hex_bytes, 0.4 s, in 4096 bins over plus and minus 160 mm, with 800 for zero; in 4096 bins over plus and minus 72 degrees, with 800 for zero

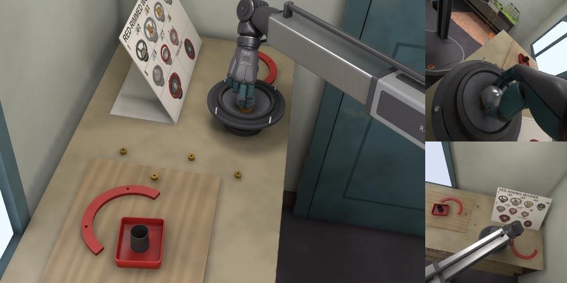R 155 959 1169, 1 100 0, -16 0 -99, 43, tips 15 16 122, 24 75 123, 7 74 123, -8 29 64, -17 31 57. Base. Camera 1059, 5 70 72, 100 -7 0

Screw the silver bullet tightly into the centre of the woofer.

8028068408058097FBB4481686E7CB7FF7B37F77FB7C47E9800800800800800800800800800
